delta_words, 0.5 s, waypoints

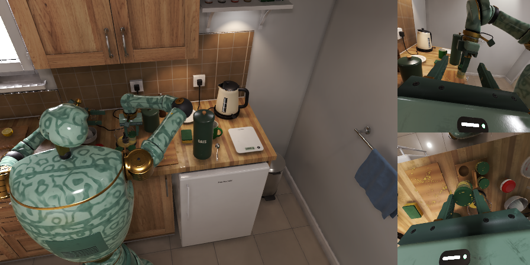R -327 1010 1111, -7 100 0, -97 -7 -22, 43. L -474 918 1125, 100 -1 3, 3 -1 -100, 70. Base. Camera 1215, 2 67 74, 100 -2 0

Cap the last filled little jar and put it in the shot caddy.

R down 50 near 18 tipaway 5 ccw 57 tipleft 3 close 10 L right 1 up 1 away 1 tipaway 0 B500500500
